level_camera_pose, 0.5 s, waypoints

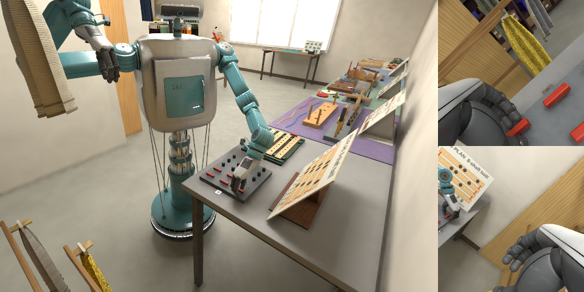R -327 163 675, 0 100 0, 72 0 -69, 33, tips 15 23 124, 24 71 125, 6 70 125. L 104 576 658, 0 100 0, 61 0 79, 22, tips 15 -29 124, 24 -65 126, 6 -65 125. Base. Camera 595, 2 50 86, 100 -4 0
R418541419500600500572500431033t500500500i500500500m500500500 L526644414500600500561500579022t500500500i500500500m500500500 B500500500

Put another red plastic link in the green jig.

L526644415500600500561500579010t500495500i500507500m500507500
